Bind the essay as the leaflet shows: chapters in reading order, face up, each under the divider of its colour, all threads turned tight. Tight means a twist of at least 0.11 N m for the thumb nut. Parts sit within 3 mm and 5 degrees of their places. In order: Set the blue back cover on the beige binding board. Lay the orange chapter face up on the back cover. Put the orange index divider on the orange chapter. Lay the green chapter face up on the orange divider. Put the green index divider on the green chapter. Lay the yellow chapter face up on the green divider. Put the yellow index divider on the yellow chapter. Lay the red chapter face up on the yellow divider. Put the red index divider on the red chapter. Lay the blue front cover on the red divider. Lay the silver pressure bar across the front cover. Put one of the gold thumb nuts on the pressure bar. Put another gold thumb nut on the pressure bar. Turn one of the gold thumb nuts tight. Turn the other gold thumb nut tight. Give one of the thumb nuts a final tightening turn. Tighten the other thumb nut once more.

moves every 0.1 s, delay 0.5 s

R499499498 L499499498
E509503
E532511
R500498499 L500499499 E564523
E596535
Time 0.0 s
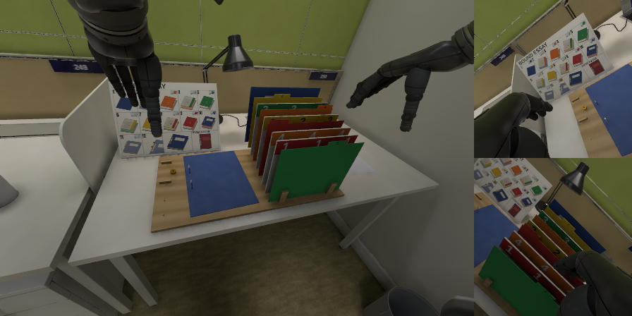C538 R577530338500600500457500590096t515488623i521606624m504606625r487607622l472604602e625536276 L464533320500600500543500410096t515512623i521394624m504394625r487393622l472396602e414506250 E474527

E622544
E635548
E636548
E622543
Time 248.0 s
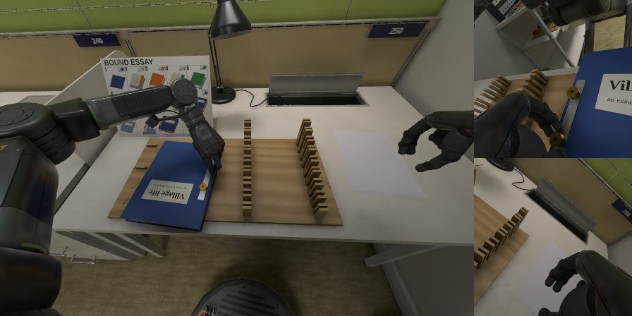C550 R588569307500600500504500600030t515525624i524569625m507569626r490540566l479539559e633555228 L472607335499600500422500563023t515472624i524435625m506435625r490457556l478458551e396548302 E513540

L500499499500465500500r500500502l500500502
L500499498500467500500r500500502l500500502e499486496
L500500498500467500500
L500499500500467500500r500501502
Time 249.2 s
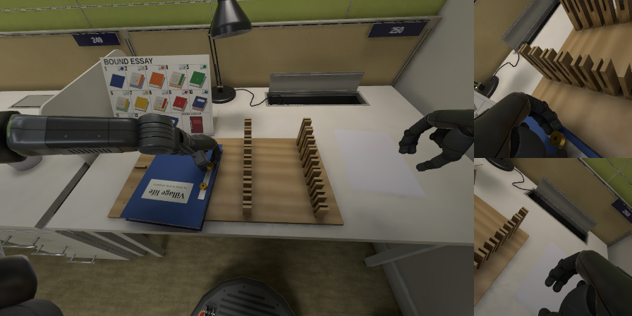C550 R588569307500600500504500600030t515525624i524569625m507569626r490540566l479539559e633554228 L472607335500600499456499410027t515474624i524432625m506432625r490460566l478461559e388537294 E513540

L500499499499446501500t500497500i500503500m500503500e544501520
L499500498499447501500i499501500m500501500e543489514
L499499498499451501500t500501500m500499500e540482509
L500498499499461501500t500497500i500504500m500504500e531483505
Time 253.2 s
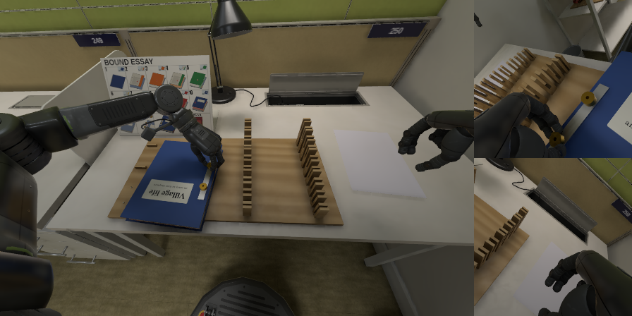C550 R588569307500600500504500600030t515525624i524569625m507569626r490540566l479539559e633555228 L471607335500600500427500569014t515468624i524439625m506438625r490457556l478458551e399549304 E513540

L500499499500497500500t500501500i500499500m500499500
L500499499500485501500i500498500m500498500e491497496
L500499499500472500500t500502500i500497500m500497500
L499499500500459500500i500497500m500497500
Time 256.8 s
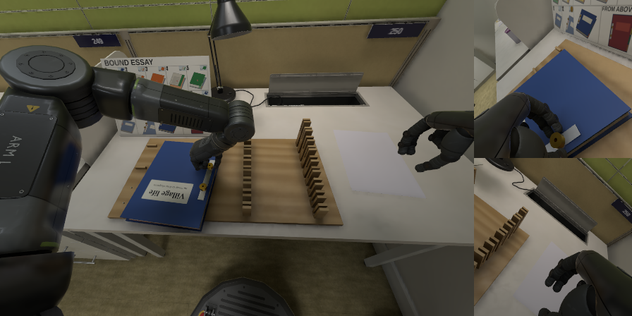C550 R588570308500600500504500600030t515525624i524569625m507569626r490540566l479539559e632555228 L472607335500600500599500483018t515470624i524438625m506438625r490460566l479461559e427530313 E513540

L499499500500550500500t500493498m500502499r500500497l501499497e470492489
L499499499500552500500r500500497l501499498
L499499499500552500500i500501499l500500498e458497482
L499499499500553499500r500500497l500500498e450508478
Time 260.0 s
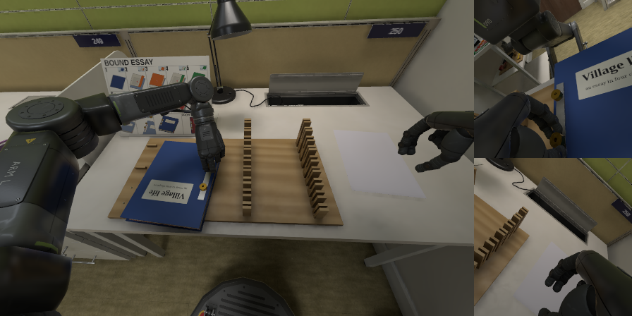C550 R588570307500600500504500600030t515525624i524569625m507569626r490540566l479539559e632555228 L472607335500600499471501596016t515470624i524438625m506438625r490457556l478458551e411548310 E513540

L499499500501447499500r500501504l500501503e466491473
L500499499501450500500r500503504l501501505
L500498499500456499500t500501500i500499500r500501506e482483481
L500498499500462499500l500500503
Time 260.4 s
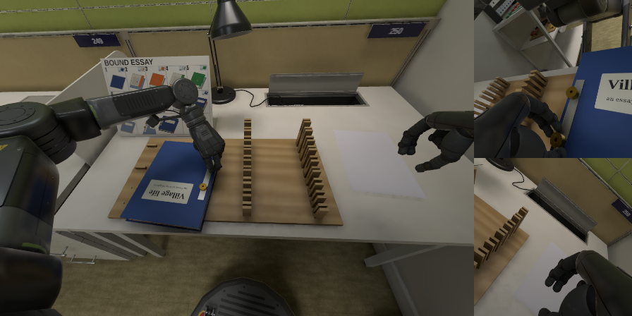C550 R588570307500600500504500600030t515525624i524569625m507569626r490540566l479539559e633555228 L472607335499600500424500565023t515473624i524435625m506434625r490457556l478458551e397547303 E513540

L500499499501466500500l500500502
L500500498501467500500r500500502l500500502
L500498499500468500500e500489498
L500498499500468500500
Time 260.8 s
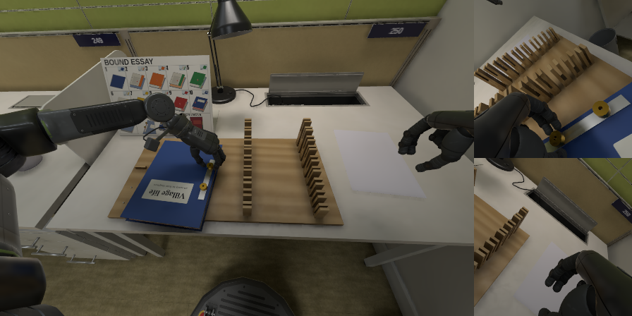C550 R588569307500600500504500600030t515525624i524569625m507569626r490540566l479539559e633554228 L472607335499600499400499495026t515473624i524433625m506433625r490460561l479460555e385542292 E513540

L500499499500466500500l500501501
L500499500500462500500
L500499500501458500500e518497517
L501499500501454500500
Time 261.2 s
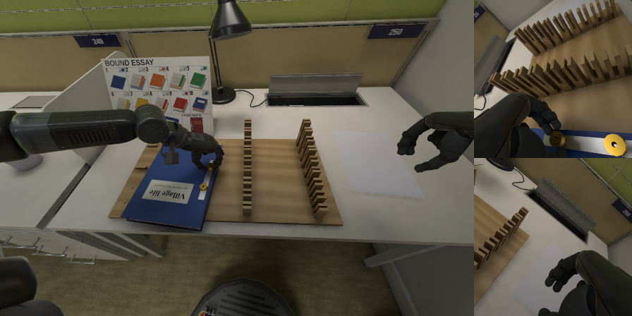C550 R588570308500600500504500600030t515525624i524569625m507569626r490540566l479539559e633555228 L472608335499600500415499447027t515474624i524432625m506433625r490459565l478460558e384537290 E513540

L501499500500450500500
L500499500500447500500e545496531
L499499500500447501500
L499499500500446501500e550501526
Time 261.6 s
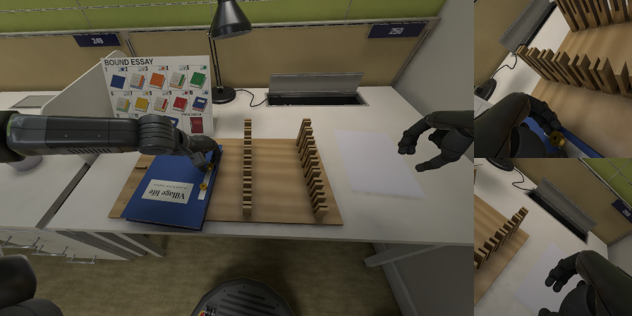C550 R588569308500600500504500600030t515525624i524569625m507569626r490540566l479539559e633555228 L472608335500600499460499408027t515474624i524432625m506433625r490460566l478461560e388537294 E513540

L500500499499446501500t500497500i500502500m500503500
L500499498499446501500i500501500m500502500e544496516
L499499498499450501500t501492498i500503499m500504498r500500498l501500498e540483509
L499498499499460501500t500496500i500504500m500504500r500500501l501500500e532484505
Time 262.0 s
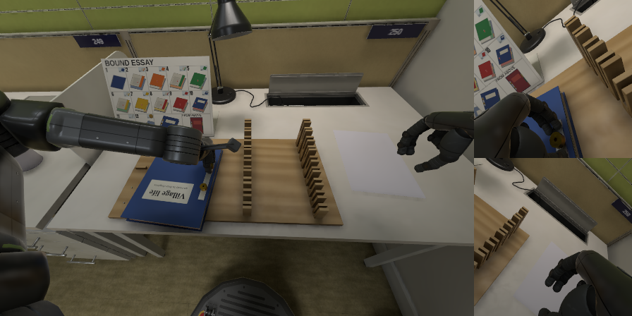C550 R588570308500600500504500600030t515525624i524569625m507569626r490540566l479539559e633555228 L472607335501600500525500403027t515474624i524432625m506433625r490460566l478461560e404535306 E513540

L499499499499471500500t500501500r500500501e522487502
L499500499500484500500i500503501l500500501
L499498500500495500500t501497499i500500499m500500499
Lt501491498i500501499m500502498r500500497l500500498
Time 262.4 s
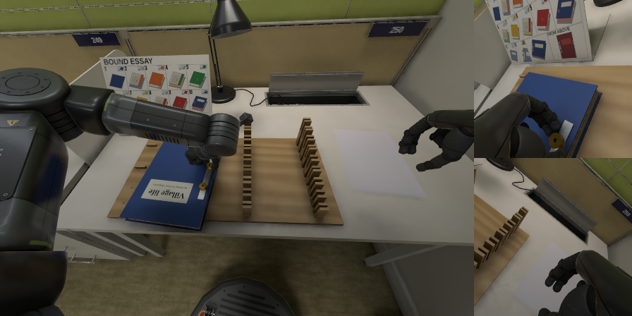C550 R588569307500600500504500600030t515525624i524569625m507569626r490540566l479539559e632554228 L472607335500600500586500449022t515472624i524434625m506435625r490460566l478461560e422533312 E513540

L499499499i500502499m500503499
L499499499500502500500r500500497l501500497
L499499499500512500500t501491498m500504499r500500497l501499497
L498499500500524500500t501489497i499503499r500500497
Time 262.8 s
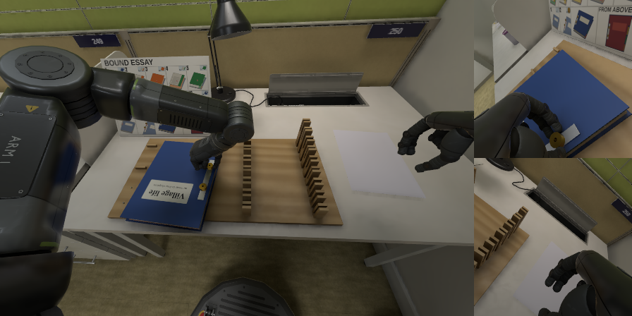C550 R588570308500600500504500600030t515525624i524569625m507569626r490540566l479539559e632555228 L472607335500600500598500482018t515471624i524438625m506438625r490460566l479461560e427530313 E513540

L498499500500537500500i499504499m500504498r500500497l500500498e484492494
L499499500500547499500t500489497r500500497l500500498
L499499500500552499500t500487497i499504499m500504499l500500498e466490486
L498499500500553499500t500486496i499505498m500505498r500499497l500499498
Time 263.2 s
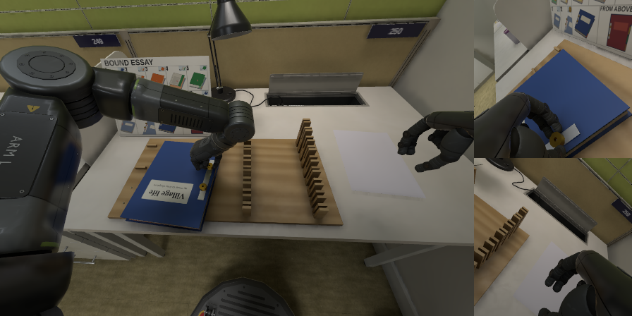C550 R588570308500600500504500600030t515525624i524569625m507569626r490540566l479539559e632555228 L472607335500600500598500479015t515469624i524438625m506439625r490460563l479461557e427530313 E513540

L499499499501553500500l500499498
L499500500501552500500t500488496i500504499m500504498e447515476
L499499500500553499500t499490497m500503499r499499499l500499499
L499499500500553499500i500503499
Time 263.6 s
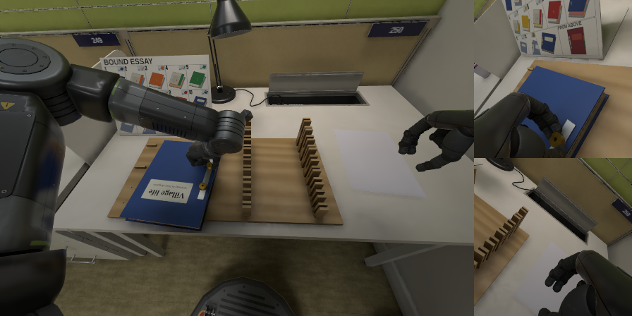C550 R587569307500600500504500600030t515525624i524569625m507569626r490540566l479539559e632554228 L472607335500600499570499429014t516468624i523438625m506439624r490460559l479460554e416526309 E513540

L499499500501547499500i499503499r499499499e470503475
L499500499500541499500t499491497r500498499
L499499499500536499500m500503499
L499499500500533499500
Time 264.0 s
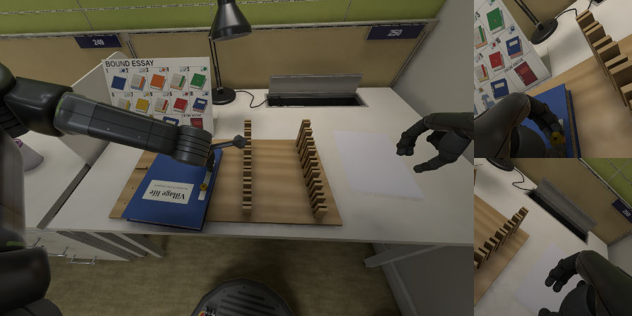C550 R588570308500600500504500600030t515525624i524569625m507569626r490540566l479539559e632555229 L472607335499600499500499400014t516468624i524438625m506440624r490459557l479459552e396530299 E513540

L500499500500530500500t499490497i499504499m500504498e496505498
L500499500500528500500t499489497i499505499m500505498e495516501
L500499500500530499500e494525501
L500499500500533500500e498529505
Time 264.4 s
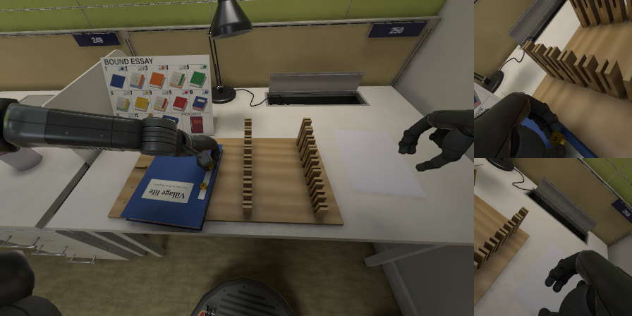C550 R588569307500600500504500600030t515525624i524569625m507569626r490540566l479539559e633555228 L472607335499600500433499426014t516468624i523438625m506439625r490457556l478458551e386530291 E513540

L500499500500535500500e502531508
L500499500500540499500m500504499
L499499500500547499500t498490497i500504499m500503499
L500499499501551500500t498491498
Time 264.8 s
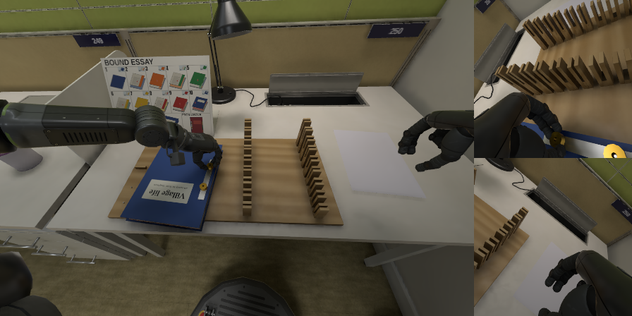C550 R588569308500600500504500600030t515525624i524569625m507569626r490540566l479539559e633555228 L472607335499600499408499461014t515468624i523438625m506440624r490457556l478458551e385536291 E513540

L500500499500553500500t498492498
L500500499500553500500t499493498i499503499e541505528
L500500499500554501500t499494498m500503499
L500499499500547501500i499502499m500502499e540499521
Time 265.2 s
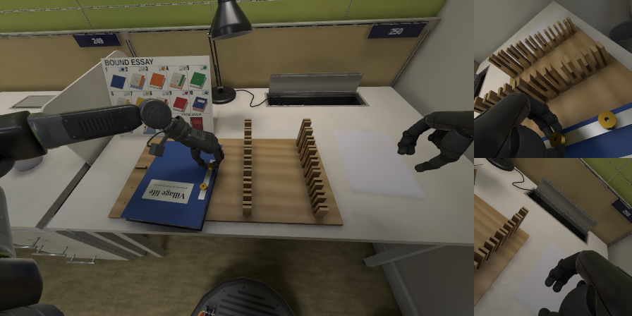C550 R588569308500600500504500600030t515525624i524569625m507569626r490540566l479539559e633555228 L472607335500600500402500519014t516467624i523438625m506439625r490457556l478458551e389546296 E513540

L500499499500535501500t499495498i500502499e530495514
L499499499501521501500t499497500i500501500m500501500
Lt500499500i500500501m500499500
L499499499500496502500t500501500i500499500
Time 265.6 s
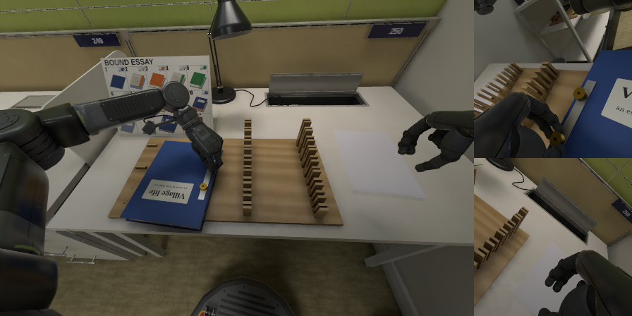C550 R588569308500600500504500600030t515525624i524569625m507569626r490540566l479539559e633555228 L472607335501600500436501577014t515468624i524438625m506439625r490457556l478458551e404549307 E513540

L499499499500484501500t500501500i500498500m500498500
L499500499500471500500t500502500i500497500m500497500e478498490
L499500499500458500500t500502500i500497500m500497500
L499499499500450501500t501503500m500497500
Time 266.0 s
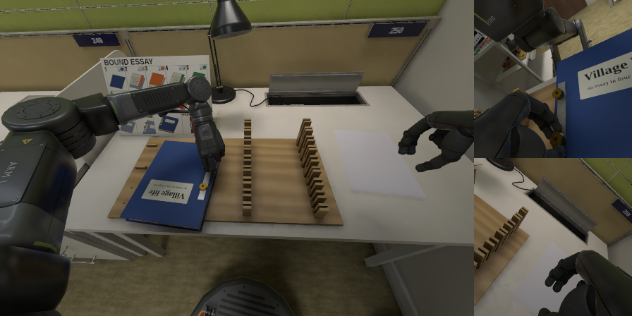C550 R588569307500600500504500600030t515525624i524569625m507569626r490540566l479539559e632555228 L472607335501600500475500597016t515469624i524437625m506439625r490457556l478458551e412548311 E513540

L498498499500447500500e460495474
L499498499501447500500i500499500m500498500r500502504l500501501
L499499499501448500500t500501500i500499500m500498500r500501503l501502505
L500499499501452499500r500502507l500501504e476487477
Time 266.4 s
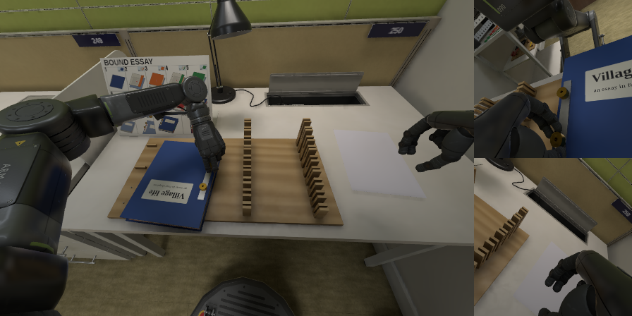C550 R588569307500600500504500600030t515525624i524569625m507569626r490540566l479539559e632555228 L472607335500600500446500584020t514471624i524435625m506436625r490457556l478458551e403547307 E513540

L500498500501459499500i500499500r500500504l500501503
L500498499501465499500r500500504l500500502
L500500499500466500500r500500502e495488493
L500499499500467500500r500500502l501500502e500484497
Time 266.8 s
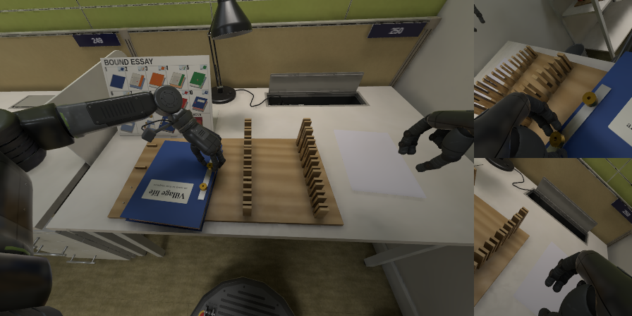C550 R588569307500600500504500600030t515525624i524569625m507569626r490540566l479539559e633555228 L472607335499600500403499523025t515473624i524433625m506434625r490458558l478459552e388545296 E513540

L500498499500468500500
L501498499500468500500r500501501l500500502
L500499499500464500500r500501501
L500499500500460500500r500501501
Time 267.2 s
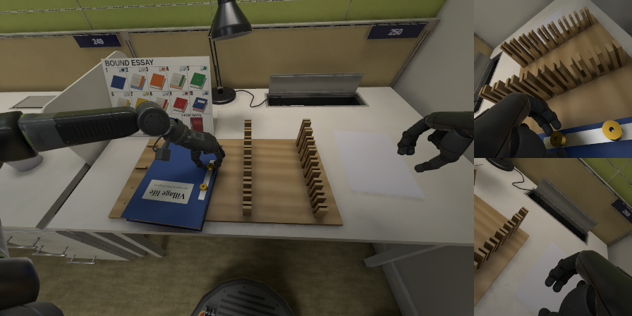C550 R588570308500600500504500600030t515525624i524569625m507569626r490540566l479539559e633555228 L472608335499600500409499459026t515474624i524432625m506432625r490459564l478460557e384539290 E513540

L500499500501457500500e520498519
L500499500501452500500l501501501
L500499500500449500500e542494530
L500499500500447501500
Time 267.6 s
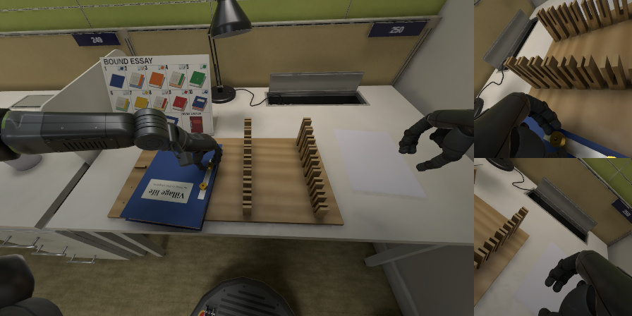C550 R588569307500600500504500600030t515525624i524569625m507569626r490540566l479539559e633554228 L472607335499600499439499421027t515474624i524432625m506432625r490459565l478460559e385536291 E513540

L500499500500447501500e549498528
L500499499500446501500
L500500498499447501500t500497500i500503500m500503500e543504519
L499500498499447501500t500495499i500501500m500501500l500500499e541492513
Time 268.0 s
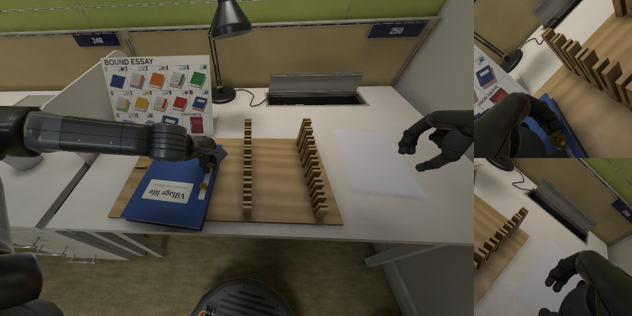C550 R588569308500600500504500600030t515525624i524569625m507569626r490540566l479539559e633555228 L472607335501600500504500400027t515474624i524432625m506432625r490460566l479461560e397536301 E513540

L499499499499452501500t500498500l500499500e537485508
L500498499499463500500t500496500i500504500m500504500e529484504
L499499499499477500500t500501500e518487501
L499499500500489500500i500504500
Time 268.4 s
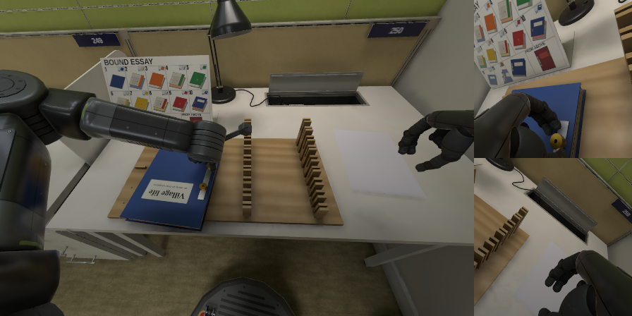C550 R588569307500600500504500600030t515525624i524569625m507569626r490540566l479539559e632555228 L472607335501600501566500425026t515474624i524432625m506432625r490460566l479461560e415536311 E513540

L499499499t501495499i500500499m500500499l500500499
Lt501487497i499503499m500503499r500500497l500500498
L499499499t502481495i499506498m500506498l500500497
L499499500500506500500t501488497i499504499m500504499r500500497
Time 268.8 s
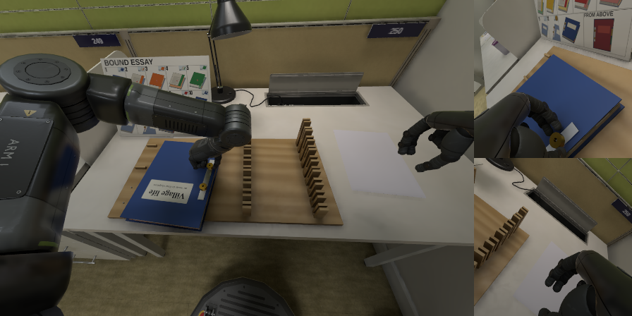C550 R588569307500600500504500600030t515525624i524569625m507569626r490540566l479539559e632554228 L471607335500600500598500480019t515470624i524437625m506437625r490460566l479460560e427530313 E513540

L498499500500517500500t501487496i499504499m500505498r500500497l501499498
L498499499500529500500r500500497l501499498
L498499500500541500500r500500497l501499498e478490492
L498499500500550500500t500488496r500500497l500500498
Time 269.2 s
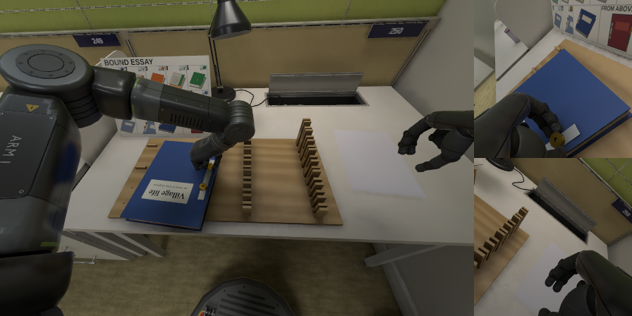C550 R588569307500600500504500600030t515525624i524569625m507569626r490540566l479539559e632555228 L472607335500600500598500482015t515468624i523438625m506438624r490460564l479460558e428530313 E513540

L498499500500553500500e464492486
L498500500500554500500t500489497m500503499r500499498l500500498
L499499500500554499500i500503499r500499498l500499498
L498499500500553499500e446514474
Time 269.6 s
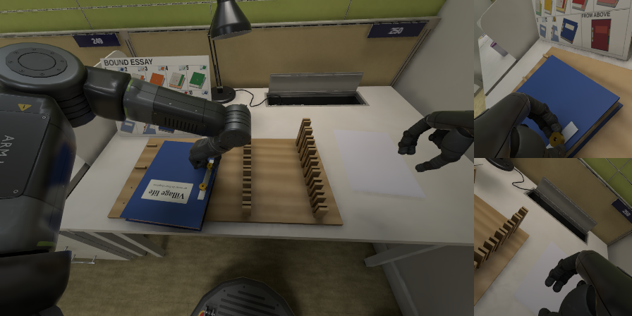C550 R588570308500600500504500600030t515525624i524569625m507569626r490540566l479539559e632554228 L472607335500600500588500453014t516467624i523438625m506438624r490460561l479459555e422528311 E513540

L498499499500554499500r499499499l500499498
L499499500501550499500t499489497
L499499500501545499500e472504477
L499499500500540499500t499490497r500498499
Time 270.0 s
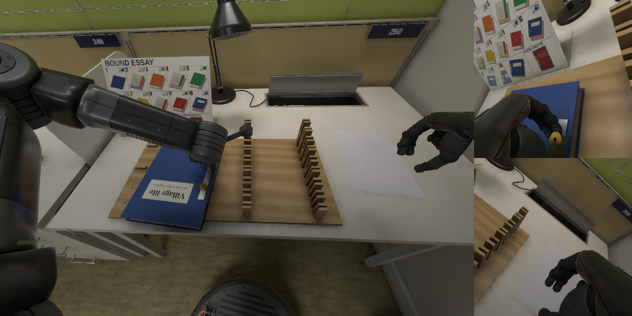C550 R588570308500600500504500600030t515525624i524569625m507569626r490540566l479539559e632555229 L472607335499600499531499405014t516468624i523439625m506438624r490459558l479459553e405527304 E513540

L499499500500536499500
L499499500501532499500t500491497
L500499500501530499500e496507498
L500499501500529499500e495520501
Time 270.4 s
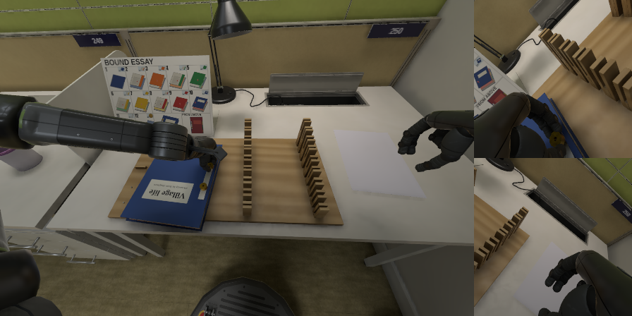C550 R588569308500600500504500600030t515525624i524569625m507569626r490540566l479539559e633555228 L472607335499600499458499409014t516468624i523438625m506438625r490458557l478458551e389531293 E513540

Re500500500 L500499501500531500500t500490497m500504498e495529503
L500499500500534500500t500489497e500533507
L499499500500536499500t499488496i500504499m500504498e504531509
L499499499500542499500t499487496i500505499m500505498
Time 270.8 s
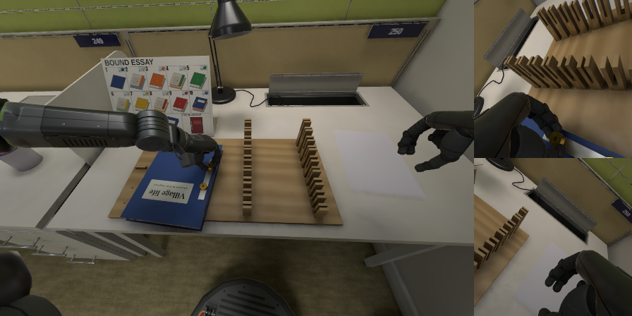C550 R588570308500600500504500600030t515525624i524569625m507569626r490540566l479539559e633555229 L472608335499600500419499442014t515468624i523438625m506438625r490457556l478458551e386531290 E513540

L500499499500549500500
L501499499499553500500m499507498
L500499499499553500500e539505528
L500499499500553500500
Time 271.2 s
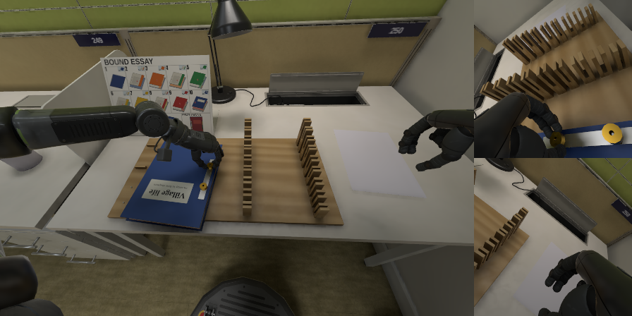C550 R588569308500600500504500600030t515525624i524569625m507569626r490540566l479539559e633555229 L472608335499600500401499485014t516468624i523438625m506438624r490457556l478458551e386544293 E513540

L500499499500552500500t500489497i499504499m500505498
L500499499500542500500t500490497e535497518
L500499499500530501500t500492498i499502499m500504498
L500499498501516501500t500497499i500501500m500501500
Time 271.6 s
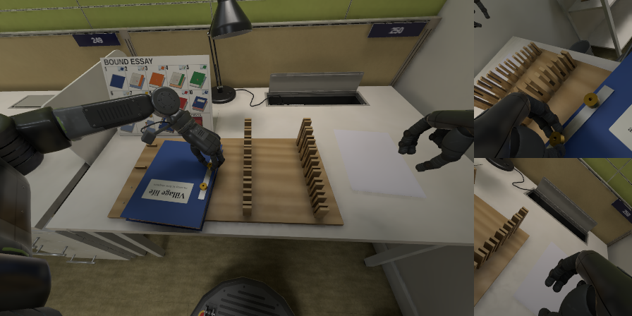C550 R588569307500600500504500600030t515525624i524569625m507569626r490540566l479539559e633555228 L472607335500600500421500561014t515467624i524439625m506438625r490457556l478458551e398548303 E513540

L500499498501503501500t499500500i500499500m500499500
L499499499500490501500t499500500m500498500e496496498
L499499499500479500500t499500500i500498500m500497500
L499500499500465500500t500501499i500497500m500497500
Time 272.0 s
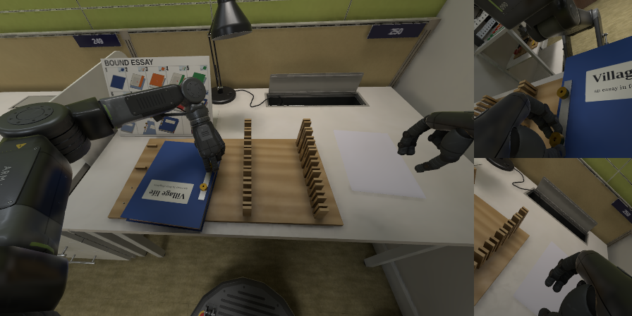C550 R588569307500600500504500600030t515525624i524569625m507569626r490540566l479539559e632555228 L471607335501600499467501594014t515468624i524439625m506438624r490457556l478458551e411548310 E513540

L499500499500454500500t500503499i500496500m500497500e464500481
L498499499500448500500
L498498499501447500500t500502500r500501501l500501501
L499499500501447500500i500499500r500501502e465493473
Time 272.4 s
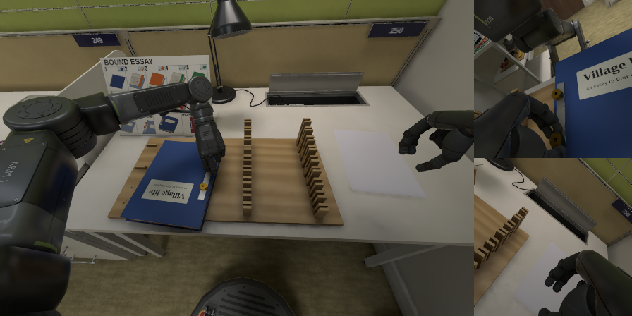C550 R588569307500600500504500600030t515525624i524569625m507569626r490540566l479539559e632555228 L472607335500600500465500594017t515470624i524438625m506437624r490457556l478458551e409547309 E513540

L500499500500449499500t500501501m501499501r500502506l501502505
L500498499500455499500i500499501r500501504l501501504e480483480
L500498499501461500500i500499500r500501507l501501506
L500498499501465500500i500499500r500501505
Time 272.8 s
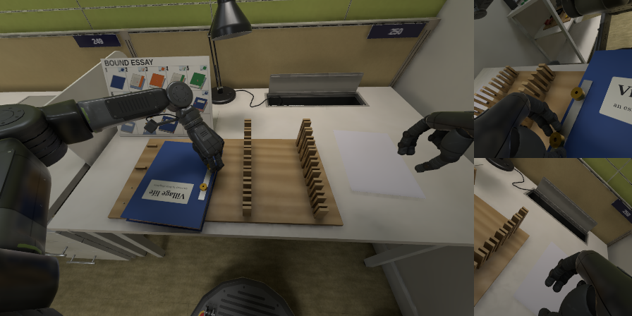C550 R588570308500600500504500600030t515525624i524569625m507569626r490540566l479539559e633555228 L472608335499600500410499543024t515473624i524434625m506434625r490457556l478458551e394547300 E513540

L500499499500467500500r500501503l500501503
L500499499500467500500r500500502e499486497
L500499499500468500500r500500501l500500501
L500499499500467500500
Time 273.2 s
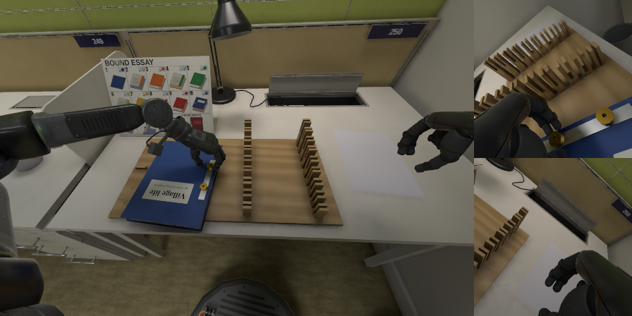C550 R588569308500600500504500600030t515525624i524569625m507569626r490540566l479539559e633555228 L472608335499600500403499478026t515474624i524433626m506433625r490459562l479460556e385540292 E513540

L500499500501463500500
L500499500501459500500
L501499500500454500500e525498523
L501499500500450500500
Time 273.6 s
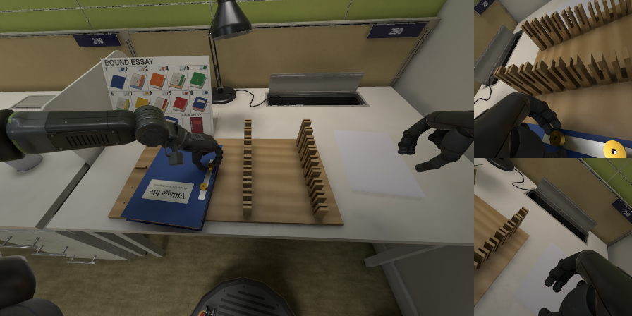C550 R588569308500600500504500600030t515525624i524569625m507569626r490540566l479539559e633555228 L472608335499600499420499439026t515474624i524432625m507433625r490460566l479461559e384536290 E513540

L500499500500448501500e545495531
L500499500500447501500
L499499500500447501500e549499526
L499500499500447501500t500498500i500501500m500502500
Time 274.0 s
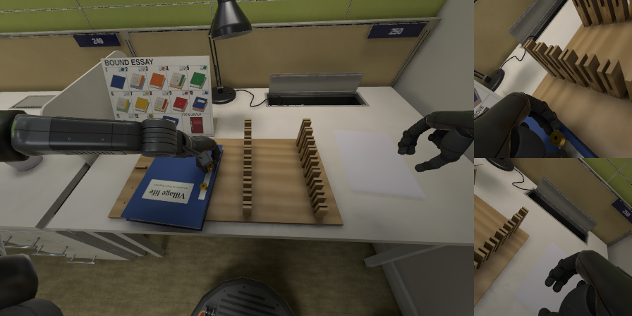C550 R588569308500600500504500600030t515525624i524569625m507569626r490540566l479539559e633555228 L472608335500600499474499404026t515474624i524432625m507433625r490460566l479461559e390537296 E513540

L499499499500447501500t500497499e542499516
L500499498499447501500t501492499i500503500m500504499r500500499l500500499e543487511
L500499498499456501500t501500500i500503500m500504500r499500500l501500500e534483506
L499499499499469500500t500501500i500504500m500504500r499500500e525487503
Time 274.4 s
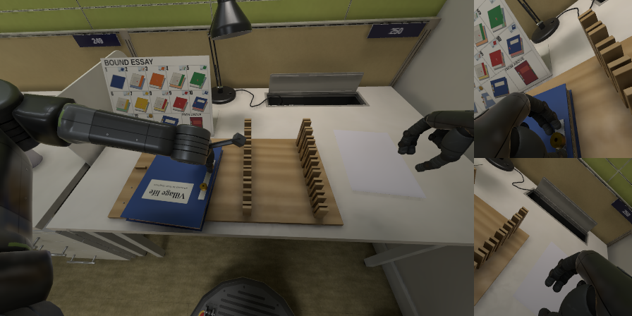C550 R588569308500600500504500600030t515525624i524569625m507569626r490540566l479539559e632555229 L472607335501600500540499408026t515474624i524432625m507433625r490460566l479461559e408536308 E513540

L498499500499483500500t500499500i500501500m499500500r500500501l500500501
L499499499499493500500t501491498i499503499m500503498r501500498l500500499
Lt501484496i499506498m500506497r501500497l500500497e504498500
L499499499500500500500t502483495i499507498m500507497r500500497
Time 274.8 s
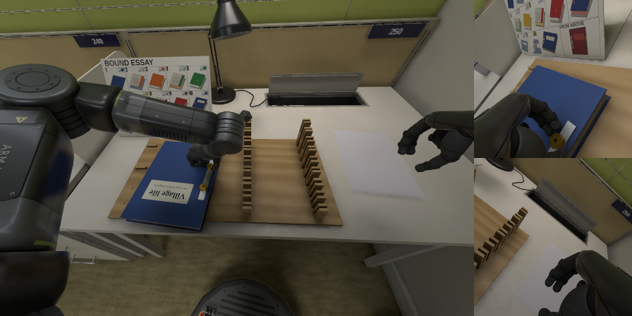C550 R588570308500600500504500600030t515525624i524569625m507569626r490540566l479539559e632555228 L472608335500600501592500461020t515470624i524434625m507436625r490460566l479461559e425533313 E513540

Lt501484495r500500497l501499497
L498499499500501500500r500500497
L498499500500510500500r500500497l501499498
L498499500500521500500t501486495r500500497l500500498
